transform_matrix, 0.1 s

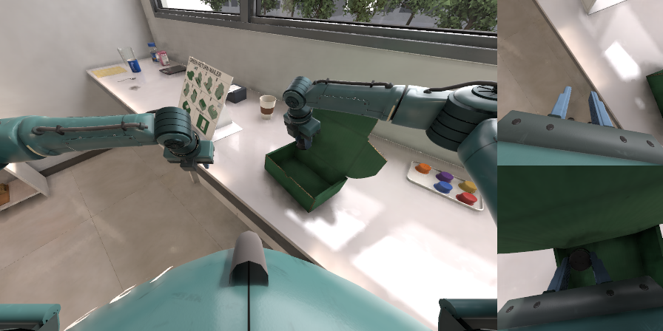R 583 -195 958, 22 -33 -92, -84 -55 -1, 36. L 464 151 964, 43 6 -90, 2 -100 -5, 34. Base. Head 0 46. Camera 110 0 1324, 70 0 -72, 0 -100 0
right matrix: 0.500 -0.837 0.221 0.583 -0.770 -0.547 -0.329 -0.195 0.396 -0.006 -0.918 0.958; gripper: 0.036
left matrix: 0.902 0.023 0.430 0.464 -0.002 -0.998 0.057 0.151 0.431 -0.052 -0.901 0.964; gripper: 0.034
base: 0.000 0.000 0.000
head: 0.001 0.800

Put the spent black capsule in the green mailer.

right matrix: 0.501 -0.837 0.220 0.583 -0.770 -0.548 -0.328 -0.195 0.395 -0.005 -0.919 0.954; gripper: 0.028
left matrix: 0.903 0.023 0.430 0.464 -0.001 -0.998 0.057 0.151 0.430 -0.052 -0.901 0.964
